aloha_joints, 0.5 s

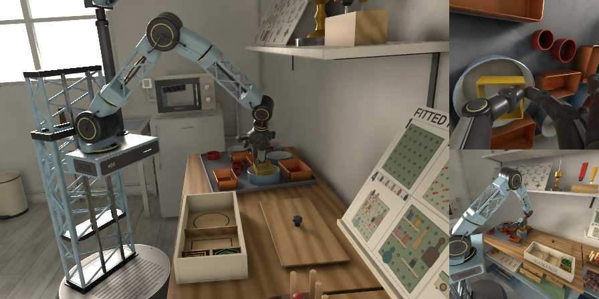R joints -10 42 22 99 12 48 -113, 602 390 95, -27 31 -91, -61 68 41, 0, tips 0 -11 175, 30 106 171, 0 9 177, -30 106 171. Torso joints 429. Camera 1256 -890 604, -52 80 -30, 85 52 -6
[-0.178, 0.728, 0.386, 1.730, 0.214, 0.839, -1.969, 0.00, 0.000, -0.011, 0.175, 0.030, 0.106, 0.171, 0.000, 0.009, 0.177, -0.030, 0.106, 0.171, 0.429]

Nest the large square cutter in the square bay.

[-0.063, 0.632, 0.365, 1.765, 0.190, 0.956, -2.022, 0.00, 0.000, -0.001, 0.171, 0.030, 0.098, 0.175, 0.000, -0.007, 0.170, -0.030, 0.098, 0.175, 0.428]
